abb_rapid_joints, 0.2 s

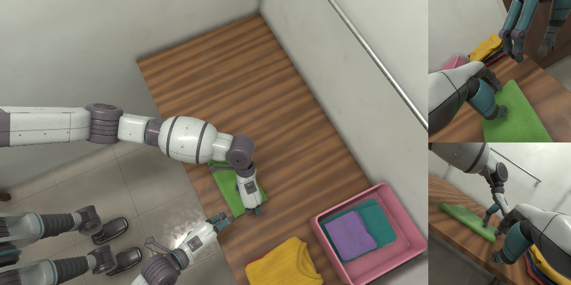R joints -2 27 -13 122 -4 -32 27, 563 -195 75, 52 10 -85, 84 15 53, 60, tips 21 17 153, 30 98 155, 6 98 155. L joints 56 5 -49 66 64 -69 -55, 700 -158 29, 0 -2 -100, 0 100 -2, 46, tips 21 -25 153, 30 -91 155, 6 -91 155. Torso joints 535. Base. Camera 527 -260 1148, 14 30 -94, 90 -43 0
T_ROB_R: MoveAbsJ [-1.8,27.3,-12.8,121.6,-3.7,-32.0,27.5], vmax, fine, tool0;
T_ROB_R: g_MoveTo 60.3;
T_ROB_R: Set_thumb [21.5,17.5,153.1];
T_ROB_R: Set_index [29.9,98.1,154.7];
T_ROB_R: Set_middle [6.0,98.3,154.9];
T_ROB_L: MoveAbsJ [56.3,5.5,-48.6,65.6,63.6,-69.2,-55.1], vmax, fine, tool0;
T_ROB_L: g_MoveTo 45.5;
T_ROB_L: Set_thumb [21.3,-25.0,153.1];
T_ROB_L: Set_index [29.7,-91.0,154.5];
T_ROB_L: Set_middle [5.9,-90.9,154.7];
Set_torso [535.2];
Set_base [0.0,0.0,0.0];

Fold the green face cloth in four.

T_ROB_R: g_MoveTo 60.6;
T_ROB_R: Set_thumb [21.5,17.2,153.2];
T_ROB_R: Set_index [29.8,98.3,154.7];
T_ROB_R: Set_middle [6.0,98.4,154.9];
T_ROB_L: MoveAbsJ [56.1,5.5,-48.6,65.3,63.7,-68.9,-55.5], vmax, fine, tool0;
T_ROB_L: Set_thumb [21.2,-25.0,153.2];
T_ROB_L: Set_index [29.7,-91.3,155.0];
T_ROB_L: Set_middle [5.9,-91.0,154.7];
Set_base [-0.1,0.0,0.0];
